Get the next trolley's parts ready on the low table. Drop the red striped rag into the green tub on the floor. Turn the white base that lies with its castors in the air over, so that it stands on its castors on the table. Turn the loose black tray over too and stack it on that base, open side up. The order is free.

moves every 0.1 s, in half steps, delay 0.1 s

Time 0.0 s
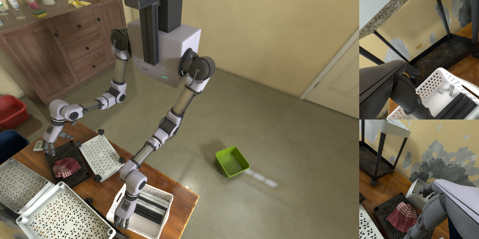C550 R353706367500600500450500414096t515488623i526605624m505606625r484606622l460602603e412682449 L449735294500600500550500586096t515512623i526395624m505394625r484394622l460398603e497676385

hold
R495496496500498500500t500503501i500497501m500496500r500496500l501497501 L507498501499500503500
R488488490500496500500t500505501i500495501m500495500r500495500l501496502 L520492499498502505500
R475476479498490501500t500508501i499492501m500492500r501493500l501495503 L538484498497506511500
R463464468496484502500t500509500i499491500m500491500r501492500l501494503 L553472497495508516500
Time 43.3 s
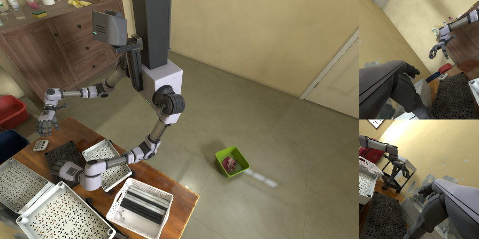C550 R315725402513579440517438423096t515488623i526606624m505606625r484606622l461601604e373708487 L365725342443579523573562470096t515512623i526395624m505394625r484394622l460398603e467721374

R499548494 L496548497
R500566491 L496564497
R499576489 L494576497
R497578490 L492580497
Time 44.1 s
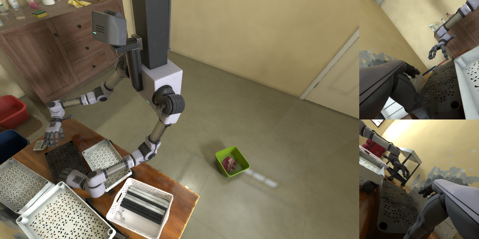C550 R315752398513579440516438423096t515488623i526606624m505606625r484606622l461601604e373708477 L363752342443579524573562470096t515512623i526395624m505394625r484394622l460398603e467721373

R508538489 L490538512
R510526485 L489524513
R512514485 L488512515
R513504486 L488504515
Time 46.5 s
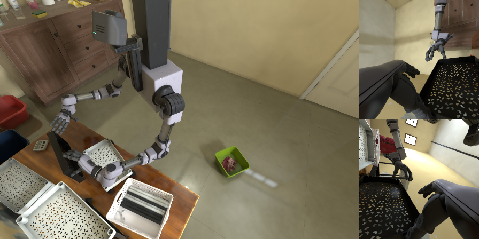C550 R329715394471517406571437467096t515487623i526606624m505606625r484606622l461601604e386716498 L370715345402517488520563425096t515512623i526395624m505394625r484394622l460398603e485728379

R511450494476498524500 L508450503479502529500
R510458493480498522500 L505456502484502525500
R511472490485498515500 L500468504489502517500
R512482489492498506500 L497480506
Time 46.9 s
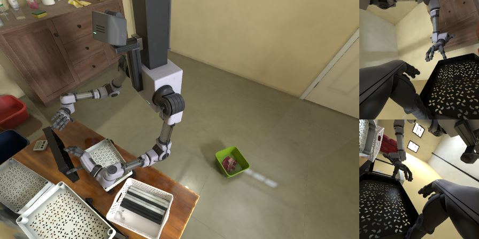C550 R331705394470497405581446476096t515486622i526606624m505606625r484606622l461601604e385716498 L372705345401498487510554416096t515514622i526395624m505394625r484394622l460398603e487727375

R514490488499498498500t503511503 L499488507503502501500t503489503
R516494487506498490500 L506492506508500494500t504487504
R522492486511498483500t504515505 L514492504515500485500t505485504
R528490485517498477500t505516505 L521490500521502480500t506484505
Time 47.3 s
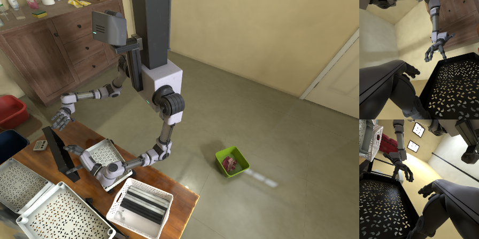C550 R334703392470500405579445475096t513482621i526606624m505606625r484606622l461601604e386716498 L373703346401500486512555417096t513518621i526395624m505394625r484394622l460398603e488728376

R531490486520496474500t506518506 L523490497524502476500t506482505
R530488484521496471500t506520506 L524488494525502475500t507481505
R530488484522498468500t507521506 L524486494527502474500t507480506
R531488481522498468500t507522506 L525486496527500474500t508479506
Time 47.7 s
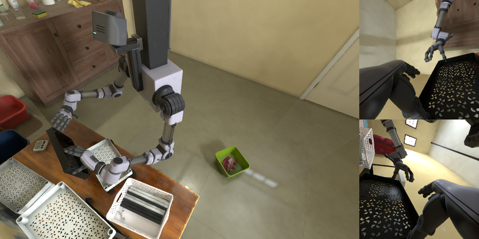C550 R340702390472522406568436465096t513482621i526606624m505606625r484606622l461601604e389718500 L378702344403521487524564427096t513517621i526395624m505394625r484394622l460398603e492728376

R531488481522496468500t508523506 L525488496527500474500t508478506
R532490483520496469500t508523506 L525488496527502474500t509477506
R531490481521498471500t509524506 L522488495527502474500t509476506
R530492480520498469500t509525506 L522490495527500474500t509475506
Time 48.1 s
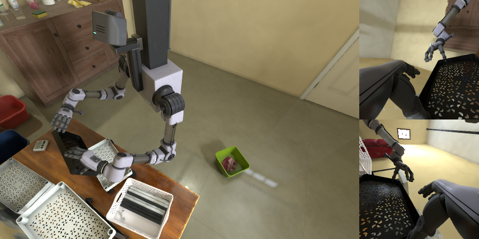C550 R346700388480543412555430453096t513484621i526606624m505606625r484606622l461601604e393720497 L385700342410543492538569439096t513517621i526395624m505394625r484394622l460398603e496728373

R530496480522498468500 L524496494530500475500t509474506
R531502481522498468500t510526506 L524502494530500475500t510473506
R530508480522500468500t510527506 L522508495528500476500t510473506
R532514479521500466500t510527506 L520512496528500476500t510473506
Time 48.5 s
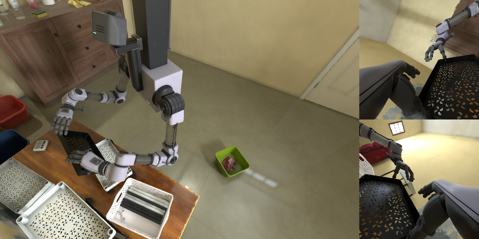C550 R352701386490561422541431441096t513484622i526606624m505606625r484606622l461601604e396723488 L392701340421561500554570452096t514515622i526395624m505394625r484394622l460398603e499726367

R532516479519500467500t510528506 L520516496530500475500t510472506
R532518479519498467500t511528506 L522518495530500475500t511472506
R532518479521498466500 L522518495530500475500t511471506
R531520477522500468500 L522518495530498475500
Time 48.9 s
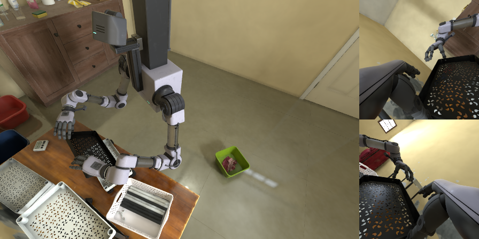C550 R358705384505575434527435429096t513484622i526606624m505606625r484606622l461601604e400725478 L398706338435575512568564465096t514514622i526395624m505394625r484394622l460398603e504724360

R531520477523500467500 L520518496530498475500t511472506
R533520476521500466500t512528506 L520518496531498477500
R529518478518502470500 L519516497529498478500t512473506
R527516479517502473500 L517516498526496480500t512472506
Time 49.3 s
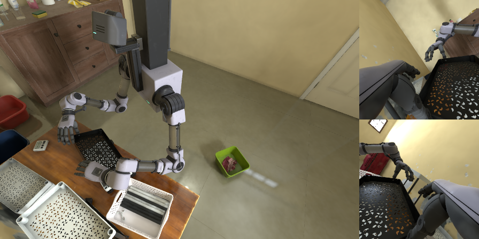C550 R364710381521583448515445418096t514484622i526606624m505606625r484606622l461601604e403725467 L405710336451583526580555476096t514514622i526395624m505394625r484394622l460398603e508720354

R523512483513502477500 L509512500520496487500t512471506
R516508487507502483500 L503506505514498493500
L497504508510498497500t512472506
Lt512473505
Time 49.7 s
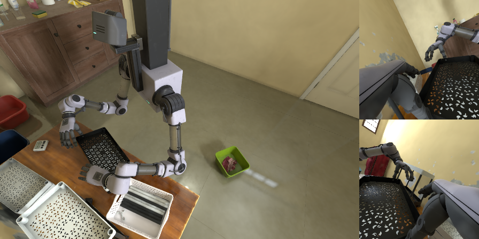C550 R367712380531585457510452413096t514484622i526606624m505606625r484606622l461601604e405724461 L408713335461585534586547481096t514513622i526395624m505394625r484394622l460398603e510717350

Lt512474505
hold
R508502489
R505512488t512528506 L492508506506496503500
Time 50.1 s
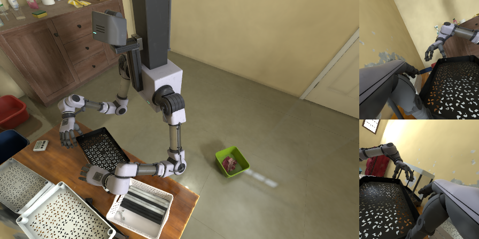C550 R367712380531585457510452413096t514484622i526606624m505606625r484606622l461601604e405724460 L408713335461585535586547481096t515514622i526395624m505394625r484394622l460398603e510717349

R503524485497504495500 L488522504
R500540482499504494500 L487540500507496501500
R498554479501502493500 L485554497t511472505
R498558479 L485558497507496501500
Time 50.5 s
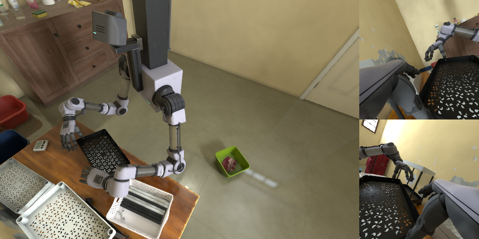C550 R366719379532585458510453412096t515484622i526606624m505606625r484606622l461601604e406724460 L407719333462585536587546482096t515514622i526395624m505394625r484394622l460398603e509718351

R500554479499504494500 L486554499t511471505
R502548483 L488546504505496502500
R504540486 L490538507
R505534488t510529506 L490532507t511471505
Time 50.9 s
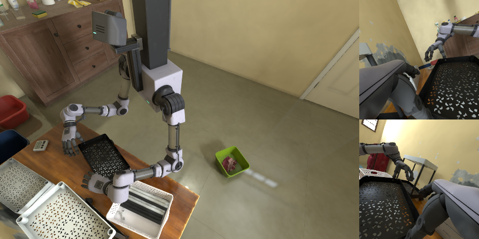C550 R365729377533585460509455411096t515484622i526606624m505606625r484606622l461601604e407725460 L406730331463585537587546483096t515513623i526395624m505394625r484394622l460398603e507721355

R505534488 L488532507
R503532485 L487530505
R501530486 L486526503
R501524488 L489522501t510471505
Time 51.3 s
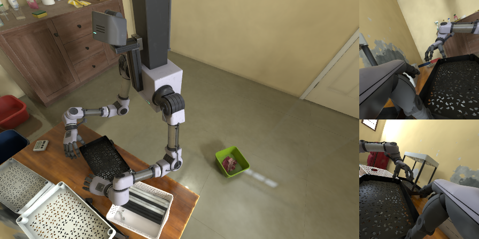C550 R364736376533585460509455411096t515484622i526606624m505606625r484606622l461601604e408725461 L406737331463585537587545483096t515513623i526395624m505394625r484394622l460398603e505722357

R499520494495504496500t510529506 L494518501
R498512501495504498500t510529506 L501510497501496506500
R496504509492504502500 L509504495498496510500t509474504
R496500514488504507500 L515500494496496514500t508477504
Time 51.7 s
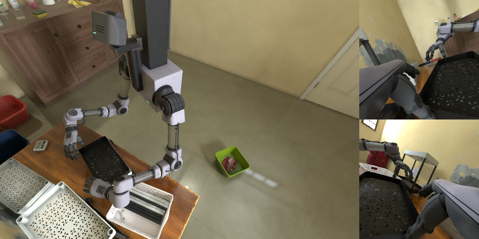C550 R362739377532585458509453412096t517490624i526606624m505606625r484606622l461601604e407725462 L406740329461585536587547483096t517507625i526395624m505394625r484394622l460398603e505722357

R497496515483502511500t507521503 L518494495491498516500t507482503
R499490514484502513500t505515502 L514488497489498517500t505488502
R499480512486502512500t502509501 L511478499491498516500t502493501
R500466509490502507500t500504501 L510466502492498511500t500498500
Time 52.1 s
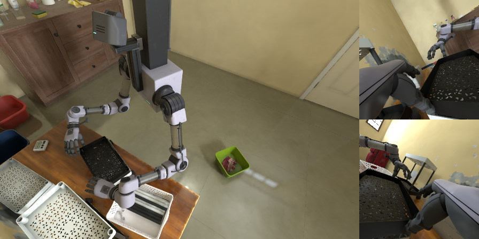C550 R361737380525583450513446417087t522504627i526606624m505606625r484606622l461601604e407726469 L409738327453583529582554479086t522495627i526395624m505394625r484394622l460398603e513720355

R504456512495502503500t499499500 L514454504497498506500t498503499
R512454527496500502500t498494499 L529454512t497507498
R525462548t496488497 L548462522499500503500t495513497
R544474570501500497500t495486496 L571472537500500500500t495514497
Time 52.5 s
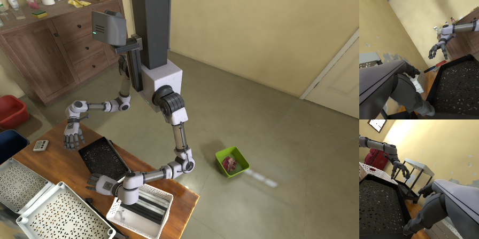C550 R362728385522582447515443419089t520502627i526606624m505606625r484606622l461601604e407727474 L414729328449582526580557478090t520499626i526395624m505394625r484394622l460398603e522716352

R552484581t496489497 L583480546t496511497
R551486579501500497500 L581484546504502498500
R544486570501500497500t499497499 L571486540
R532488551 L552488529504502498500t500501500
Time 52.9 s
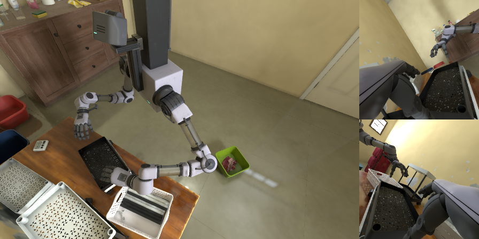C550 R373724402522582447514444419096t516488623i526606624m505606625r484606622l461601604e410727495 L431724338450582527580556479096t515512623i526395624m505394625r484394622l460398603e547696344

R520492534501500497500 L535492520
R510496519 L519494510
hold
hold
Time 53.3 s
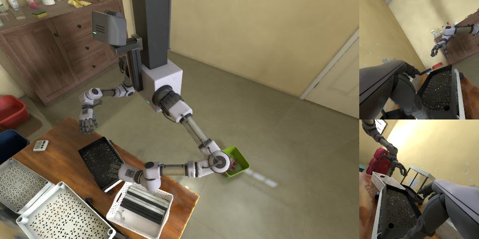C550 R377722408523582447513444418096t515488623i526606624m505606625r484606622l461601604e410723511 L437723342450582528580556479096t515512623i526395624m505394625r484394622l460398603e554667331

hold
hold
hold
hold
